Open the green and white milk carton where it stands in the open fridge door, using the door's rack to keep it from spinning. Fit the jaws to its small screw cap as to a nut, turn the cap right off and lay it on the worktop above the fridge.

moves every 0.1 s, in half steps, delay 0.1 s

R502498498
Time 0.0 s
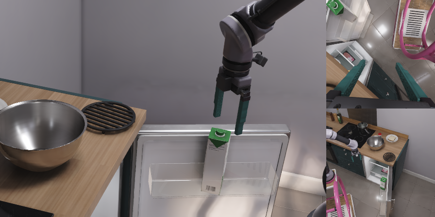C530 R553682538500600500552500414080e600555481

R503500507500510500500
R504502517500526500500
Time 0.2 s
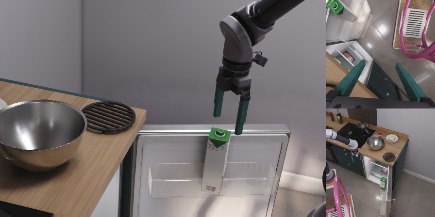C530 R553682538500600500550500413080e599555481

R507508534500548500500
R507514551500570500500
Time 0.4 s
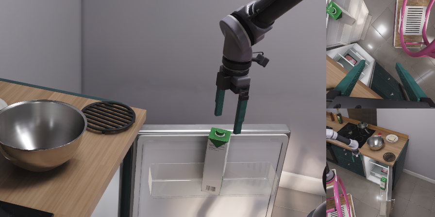C530 R554683541500600500536500407080e598556483

R510518566502590500500
R511522576502604500500
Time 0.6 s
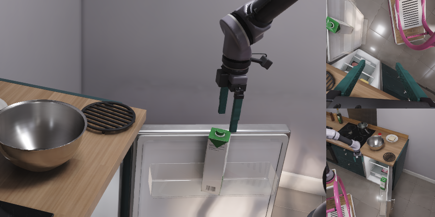C530 R554685548500600500506500400080e595557487

R512524583500612500500
R511526585500616500494
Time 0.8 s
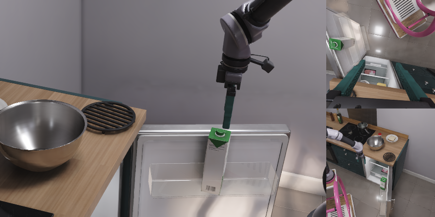C530 R555688557500600500467500405080e590559493

R511526585502618500500
R512526583502616500487
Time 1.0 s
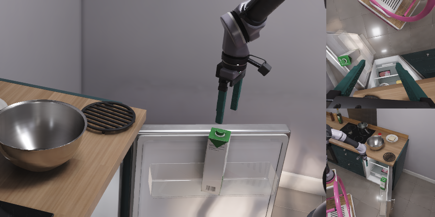C530 R556691565500600500432500427080e585562499

R512530583502616500500
R510532582500616500482
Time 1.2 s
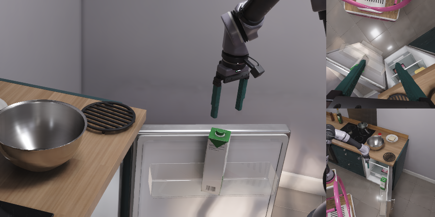C530 R557694574500600500408500460067e579566504

R510532580502616500500
R512534581502616500492e447552553
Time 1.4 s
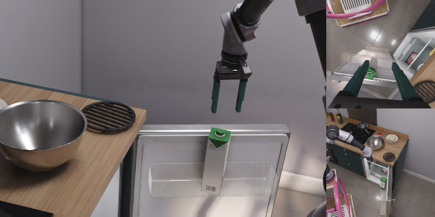C530 R558698582500600500400500500060e573571509

R511536578502616500500
R511538578502616500494
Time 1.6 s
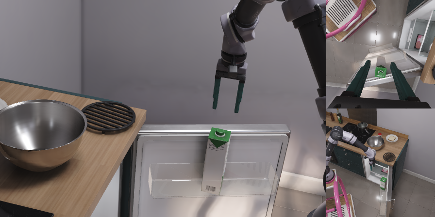C530 R559702591500600500408501540052e568577515

R509542578502616500500
R509544576502616502500
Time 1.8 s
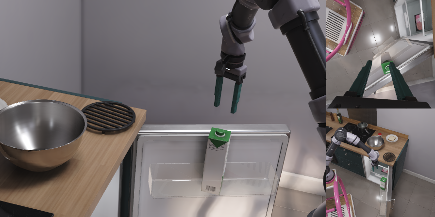C530 R560706599501600500432501574046e561584520

R510550572502616502500
R511554568502616500500
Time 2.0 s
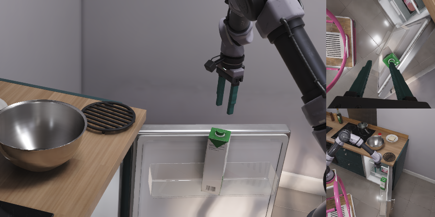C530 R561711606500600500468500595046e555593526

R508560563500616500500
R507564557500616500500
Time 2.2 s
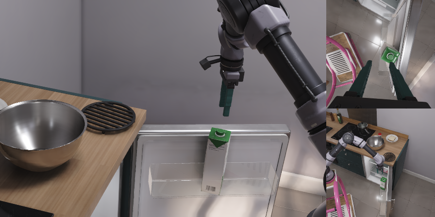C530 R562717613500600500508500600046e550603531

R508566545502608500500
R505564532502598500500
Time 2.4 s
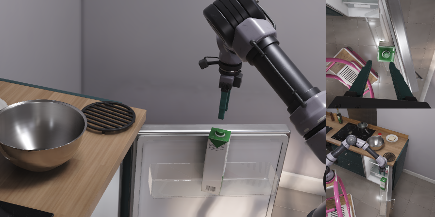C530 R562724618500600499546500589046e545614535

R504554519502578500500
R502540509502558500500
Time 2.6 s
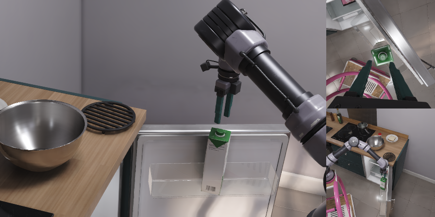C530 R563731621500600500570500572046e542622537

R502522500502536500500
R502508498
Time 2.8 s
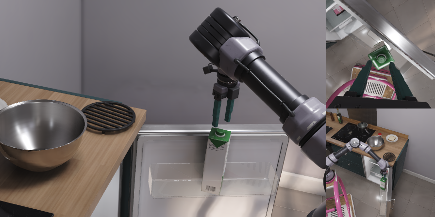C530 R562734621500600500579500561046e541625537

hold
R502498500
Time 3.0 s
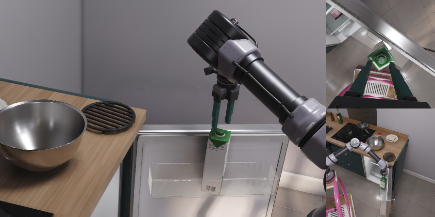C530 R563734621500600500580500560046e541625537

hold
R502506498
R504516499
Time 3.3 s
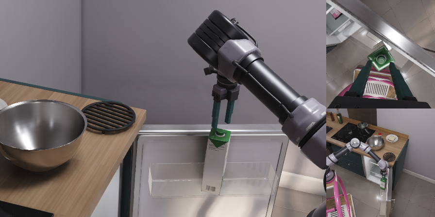C530 R563734621500600500580500560046e541626537

R506526501500500502500
R503528503
